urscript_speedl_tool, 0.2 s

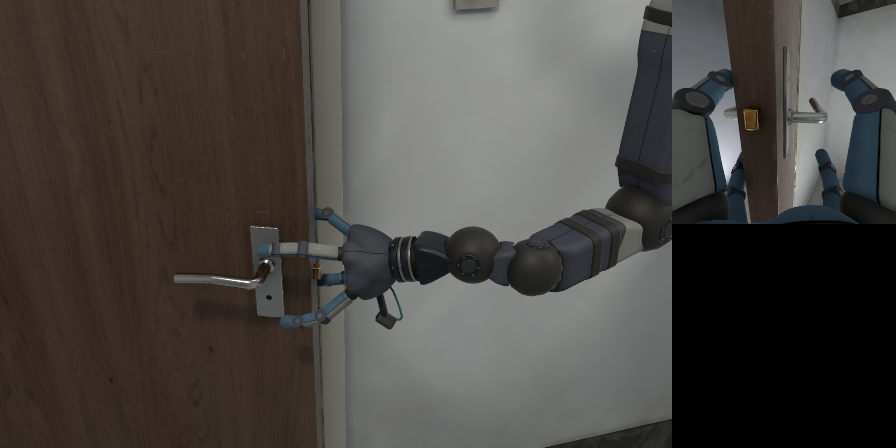R -66 468 782, -92 24 31, -39 -69 -61, 137, tips 0 -77 147, 76 0 147, 0 76 147, -77 0 146. Base. Camera 1489, -1 46 89, 100 2 0

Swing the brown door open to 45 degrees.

speedl(in_tool([0.151, 0.146, -0.017, -0.10, 0.08, -0.03]), a=5)
rq_move(25)
set_thumb([0.000, 0.005, -0.002])
set_index([0.000, 0.000, 0.000])
set_middle([0.000, 0.000, 0.000])
set_ring([0.004, 0.005, 0.004])
set_base([0.000, 0.000, 0.00])
